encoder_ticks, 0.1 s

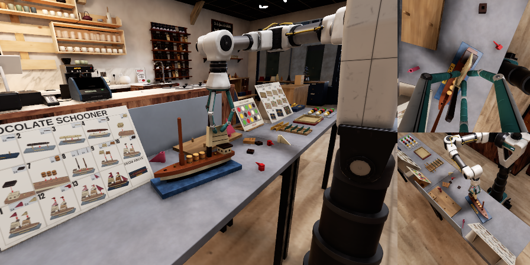R joints 94 31 -96 109 -92 85 93, 431 -27 174, 4 -1 -100, -96 26 -4, 20, tips 0 -16 199, 14 8 200, -14 9 200. Torso joints 383. Base. Camera -13 535 386, 66 -69 -30, -73 -68 -3
3113,2404,952,3284,1000,3010,3102,20,0,-16,199,14,8,200,-14,9,200,383,0,0,2048

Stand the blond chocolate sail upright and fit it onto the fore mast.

3141,2407,975,3290,1035,3037,3102,20,0,-16,199,14,8,199,-14,9,200,383,0,0,2048
